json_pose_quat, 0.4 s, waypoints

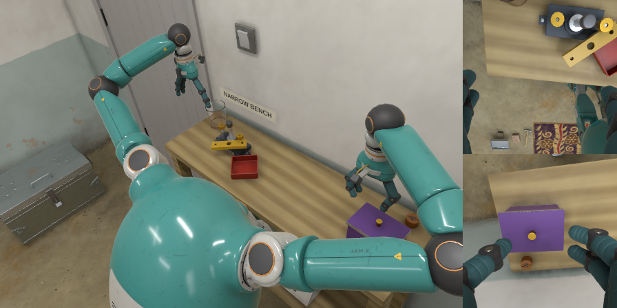R 360 -289 1109, -1 -1 -100, 11 99 -1, 59, tips 0 -39 146, 12 38 147, -12 38 147. L 399 407 1131, 0 1 -100, 0 -100 -1, 126, tips 0 75 145, 12 -74 147, -12 -74 147. Base. Camera -232 -498 1812, 48 57 -67, 68 -72 -13
{"right": {"position": [0.360, -0.289, 1.109], "rotation": [0.006, -0.056, -0.998, 0.006], "gripper": 0.059, "thumb": [0.000, -0.039, 0.146], "index": [0.012, 0.038, 0.147], "middle": [-0.012, 0.038, 0.147]}, "left": {"position": [0.399, 0.407, 1.131], "rotation": [0.003, -1.000, 0.000, -0.001], "gripper": 0.126, "thumb": [0.000, 0.075, 0.145], "index": [0.012, -0.074, 0.147], "middle": [-0.012, -0.074, 0.147]}, "base": [0.000, 0.000, 0.000]}

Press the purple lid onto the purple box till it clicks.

{"done": true}
